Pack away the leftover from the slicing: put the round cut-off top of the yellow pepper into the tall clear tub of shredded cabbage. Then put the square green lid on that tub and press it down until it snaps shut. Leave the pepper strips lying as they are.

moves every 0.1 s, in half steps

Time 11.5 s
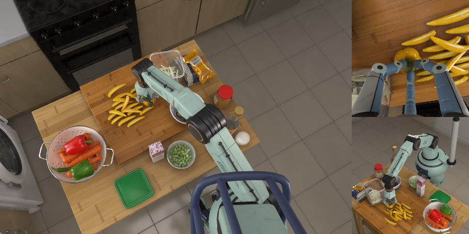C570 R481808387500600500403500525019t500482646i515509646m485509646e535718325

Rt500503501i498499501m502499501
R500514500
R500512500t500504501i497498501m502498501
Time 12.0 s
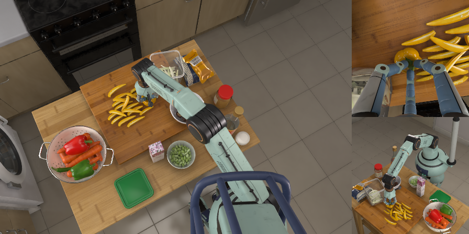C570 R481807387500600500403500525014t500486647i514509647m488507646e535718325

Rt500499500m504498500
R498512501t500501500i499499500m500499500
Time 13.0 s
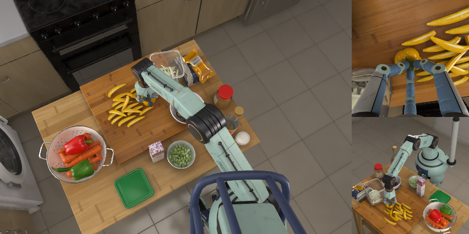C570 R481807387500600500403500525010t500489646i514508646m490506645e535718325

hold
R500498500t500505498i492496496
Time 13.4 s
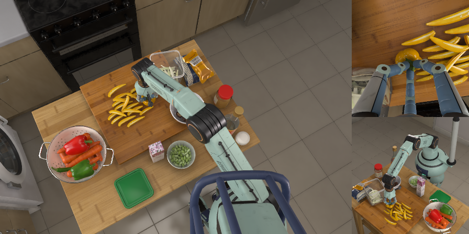C570 R481807387500600500403500525009t500490645i514508646m489506646e535717325

R500494500m508497496
R500490500
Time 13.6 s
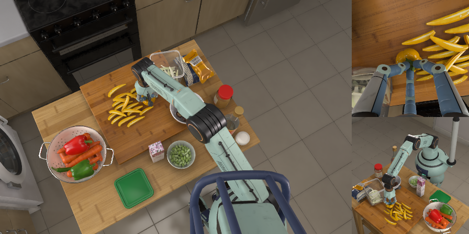C570 R481806387500600500403500525009t500491645i513507646m489506646e535717325

R499474498t500502499i492497496
R499454498
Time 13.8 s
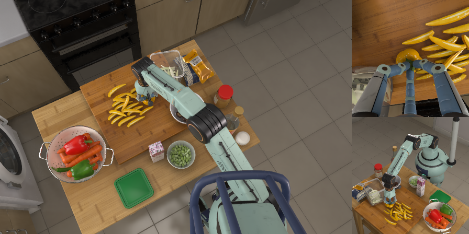C570 R481804387500600500403500525009t500491645i513507646m489506646e535716324

R500432494i491497496
R499416492
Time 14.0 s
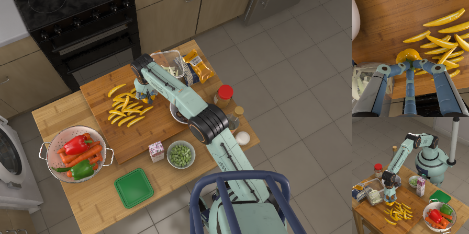C570 R481797386500600500403500525009t500491645i513507646m489506646e536714323

R496406491i491498496
R498404490m508498496
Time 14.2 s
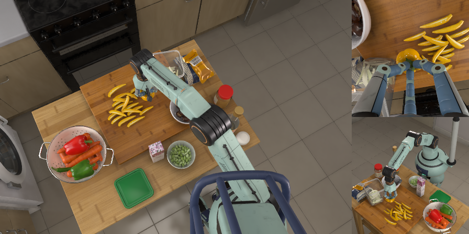C570 R480787385500600500403500525009t500490645i513507646m489506646e537711321

R498402490
R499402492
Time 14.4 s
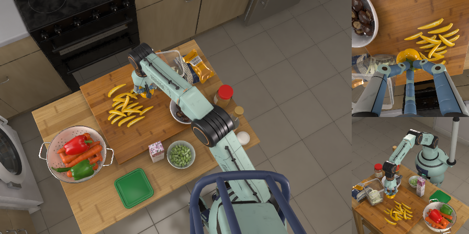C570 R480776384500600500403500525009t500491645i513508646m489506646e538708320

R510410504
R525420520502498499500
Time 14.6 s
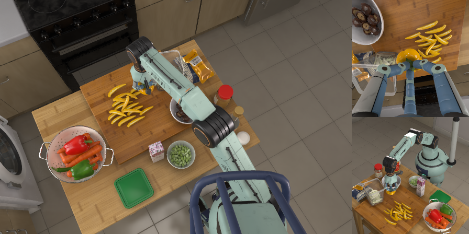C570 R481766384500600500403500525009t500491645i513508646m489506646e538707319

R542452541504498500500m509498496
R555482556
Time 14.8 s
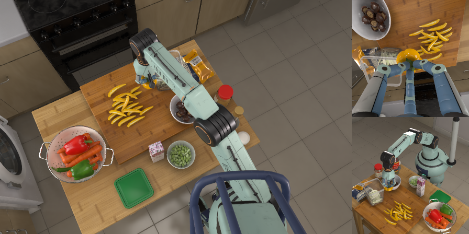C570 R485760388499600502403499524009t500491645i513508646m489506646e540707321

R559502567503500503500
R560508569505500502500t500501500
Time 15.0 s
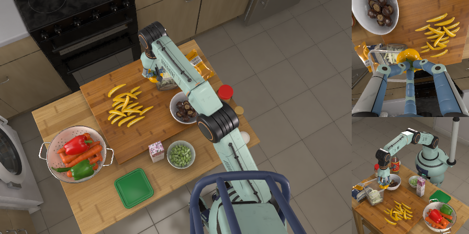C570 R491760395498600503403498524009t500491645i513508646m489506646e543709324

R558508563505500502500
R554508558
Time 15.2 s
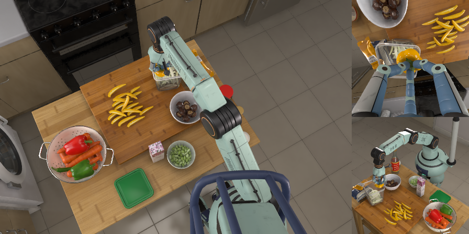C570 R498761402498600504403497524009t500490645i513508646m489506646e546710327

R542508546503500501500
R528506532503500501500
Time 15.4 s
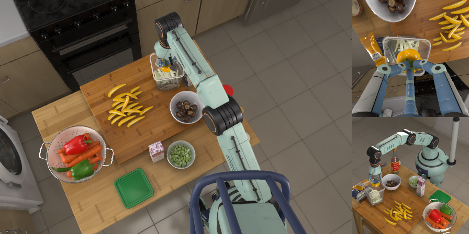C570 R503762408497600505403496524009t500490645i513508646m489506646e547713330

R515502516m509499496
hold
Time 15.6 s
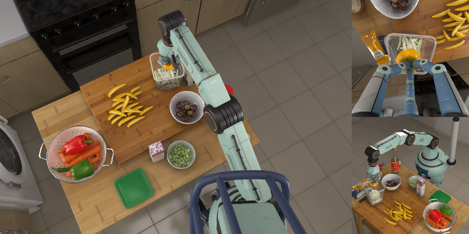C570 R504762410497600506403495524009t500490645i513508646m489506646e548714332

hold
hold
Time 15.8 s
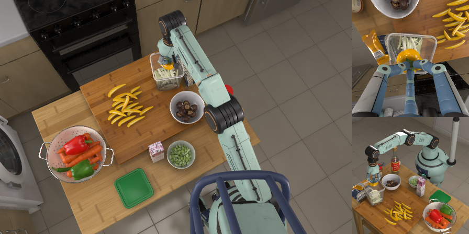C570 R504762410497600506403495524009t500490645i513508646m489506646e548714332

R499520503
R498542505497500499500
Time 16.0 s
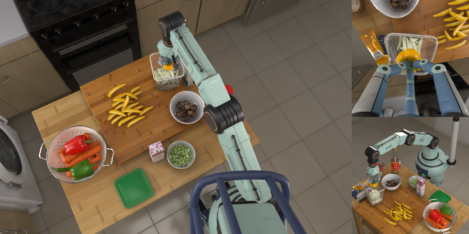C570 R504765410497600506403496524009t500490645i513508646m489506646e548714332

R497554508497500497500
R496558510497502497500
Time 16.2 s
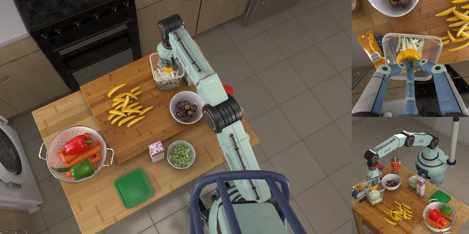C570 R504771411498600504403497524009t500490645i513508646m489506646e547716333

R495560509497502497500m510498496
R497558508496500500500i491499496
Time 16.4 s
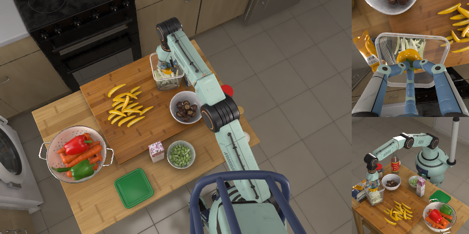C570 R503777412499600503403498525009t500490645i513508646m489506646e546720334

R498552505496500500500
R499546503497500499500
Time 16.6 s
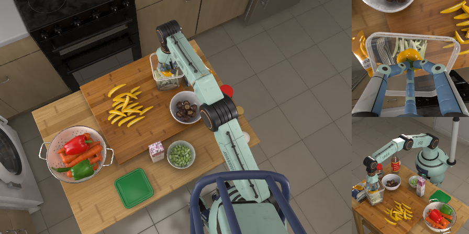C570 R503783412499600501403499525009t500490645i513508646m490506646e546723336

R500536500499500498500t500501500
R500530500
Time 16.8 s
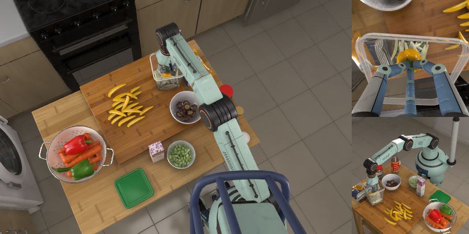C570 R503786412500600501403500525009t500490646i513508646m490506646e546723336

R500518500
R500506500
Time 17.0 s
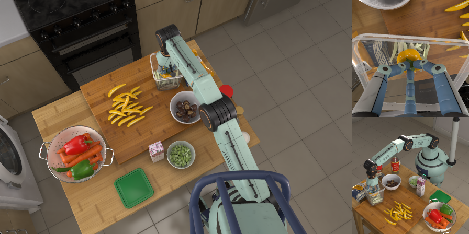C570 R503788412500600501403500525009t500491646i513508646m490506646e546724336

hold
hold
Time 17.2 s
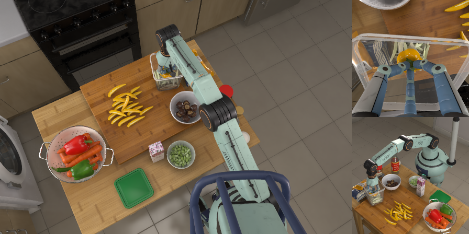C570 R503788412500600501403500525009t500491646i513508646m490506646e546724336

hold
R500500500497500499500t500500499i493498497m507499496
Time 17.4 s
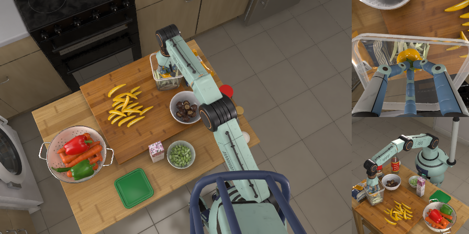C570 R503788412500600501403500525009t500490646i513508646m490506646e546724336

Rt500500499i498499499m503500499
R500500500500500500500t500499500i501501500m499501500
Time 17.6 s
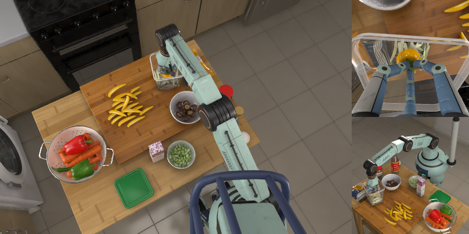C570 R503788412500600500403500525010t500490645i514508646m489506646e545725337

Rt500497501i503502500m497502500
Rt500495501i504503500m496502500
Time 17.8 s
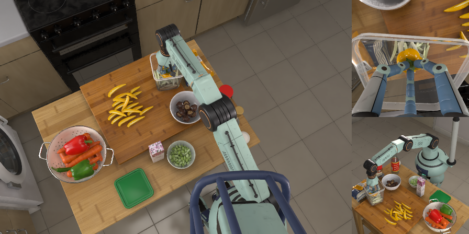C570 R503788412500600500403500525013t500488646i515509646m487507646e545725337

Rm497502500
Rt500495500i501500500
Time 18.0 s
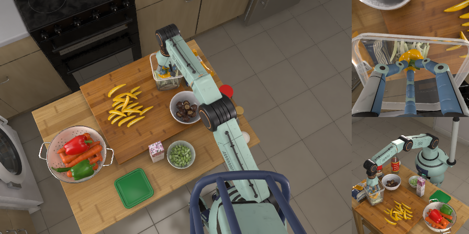C570 R503788412500600500403500525019t500485646i517511646m485508646e545725337

Rt500496500i499499500m498501500
hold
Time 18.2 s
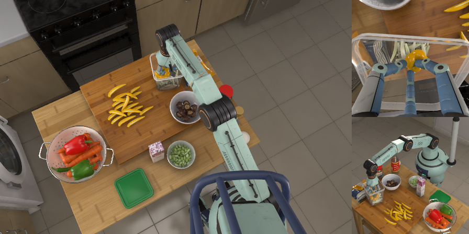C570 R503788412500600500403500525021t500482646i517510646m485509646e545725337

hold
hold
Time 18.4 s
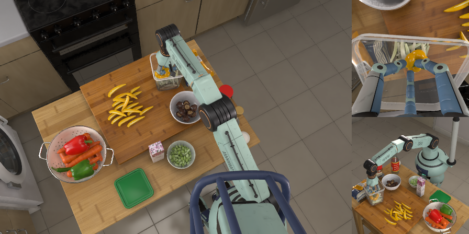C570 R503788412500600500403500525021t500482646i516510646m485509646e545724337

Rm499501501
R500496500
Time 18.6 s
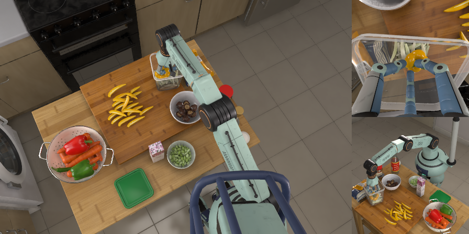C570 R503788412500600500403500525021t500482646i516510646m484509646e545724337

R500478500
R500456500503500501500
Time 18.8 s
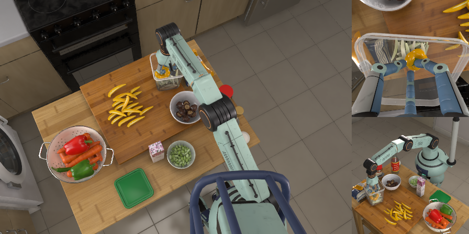C570 R503785413500600501403500525021t500482646i516510646m484510647e545724337

R501436497506500504500
R503426492506500504500i500500501
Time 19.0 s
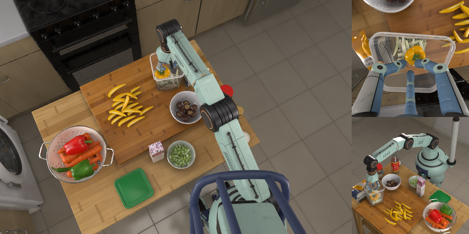C570 R503777412498600503403498525021t500482646i516510646m484510647e546721335

R503430492506498504500
R502446495505498502500t500499501
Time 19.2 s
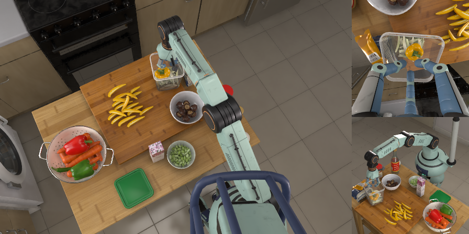C570 R504770411497600505403496524022t500482646i516510647m484510647e547717333

R501470497503500501500
hold
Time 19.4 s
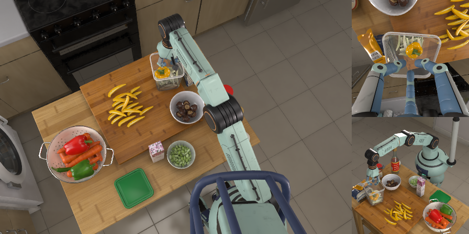C570 R504767411497600506403495524022t500481647i516510647m484510647e548715332

hold
R499500498i501500500
R495490483503502501500t500488500i511506500m489506500
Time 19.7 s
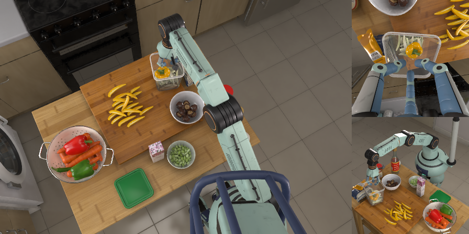C570 R504768411497600506403495524022t500481647i516510647m484510647e548715332

R489480461503502503500t500476500i521512500m479512500
R482468438505504507500t500471500i529517500m471517500
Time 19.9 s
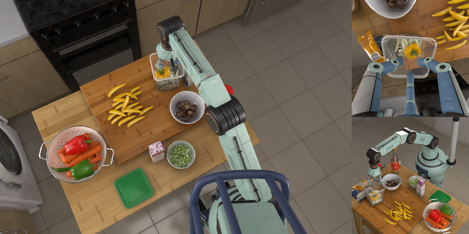C570 R503766407496600507403494525044t500469647i525515647m475515647e549709328

R475462422506506509500t500464499i533519499m467519499
R472460410504506509500t500463499i534520499m466519499
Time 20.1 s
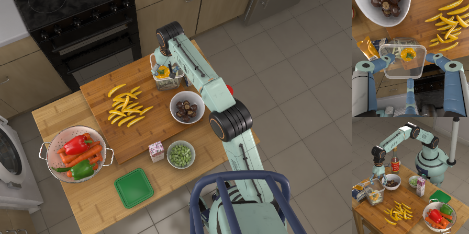C570 R500762399493599510404490527088t500448648i545526648m455526648e551699320

R471464402503506512500t500472500i526515499m474515499
R471470402503506512500t500486500
